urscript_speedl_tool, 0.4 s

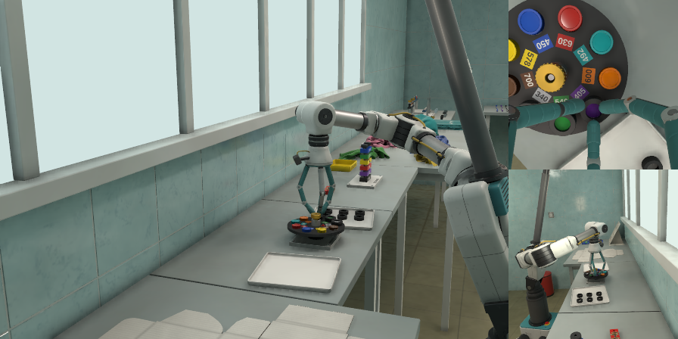R 181 472 1570, -1 100 0, -8 0 100, 18, tips 0 -18 199, 12 7 198, -12 8 198. Base. Camera 1361, 0 21 98, 100 2 0

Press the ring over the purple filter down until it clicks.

speedl(in_tool([-0.002, 0.000, 0.015, 0.00, 0.00, 0.00]), a=5)
rq_move(215)
set_thumb([0.000, 0.004, -0.001])
set_index([0.002, 0.002, 0.001])
set_middle([-0.002, 0.000, 0.000])
set_base([0.000, 0.000, 0.000])
